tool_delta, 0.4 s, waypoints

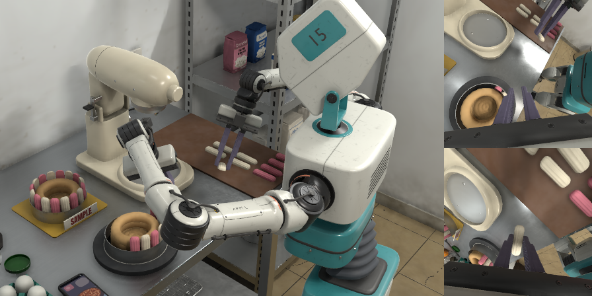R 40 1101 1645, -30 88 -38, 95 27 -14, 24. L -104 1043 1416, 30 89 35, 95 -32 1, 20. Camera 1204, 2 54 84, 100 -3 0

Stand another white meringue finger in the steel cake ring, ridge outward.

R417467536511476547499 L538533514481511433500
